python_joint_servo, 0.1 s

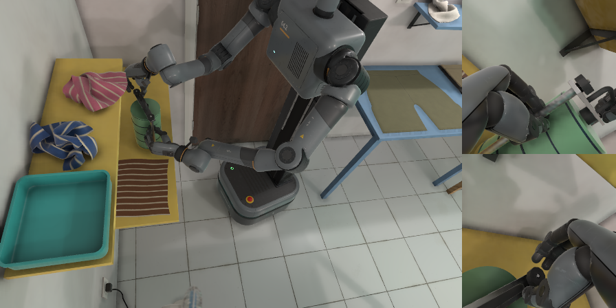R joints 32 11 -22 90 -16 -104 70, 632 -206 233, 3 -4 -100, 63 -77 5, 35, tips 17 21 123, 26 72 124, 6 72 124, -13 40 66. L joints 42 29 -77 73 66 28 79, 618 -76 148, 2 -100 1, -100 -2 0, 0, tips 17 -42 123, 24 -53 124, 6 -51 123, -13 -55 120. Torso joints 717. Base. Camera 768 619 1026, -36 -45 -82, -88 45 14
right.servo_j([0.565, 0.193, -0.376, 1.574, -0.287, -1.823, 1.227])
right.gripper.move(0.035)
right.move_thumb(0.017, 0.021, 0.123)
right.move_index(0.026, 0.072, 0.124)
right.move_middle(0.006, 0.072, 0.124)
right.move_ring(-0.013, 0.040, 0.066)
left.servo_j([0.728, 0.508, -1.340, 1.275, 1.151, 0.487, 1.385])
left.gripper.move(0.000)
left.move_thumb(0.017, -0.042, 0.123)
left.move_index(0.024, -0.053, 0.124)
left.move_middle(0.006, -0.051, 0.123)
left.move_ring(-0.013, -0.055, 0.120)
torso.move(0.717)
base.move(0.000, 0.000, 0.000)

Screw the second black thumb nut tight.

right.servo_j([0.563, 0.196, -0.373, 1.586, -0.284, -1.826, 1.216])
right.gripper.move(0.034)
left.servo_j([0.725, 0.512, -1.336, 1.283, 1.153, 0.484, 1.379])
left.move_thumb(0.023, -0.066, 0.112)
left.move_index(0.022, -0.035, 0.115)
left.move_middle(0.006, -0.053, 0.125)
left.move_ring(-0.013, -0.052, 0.119)
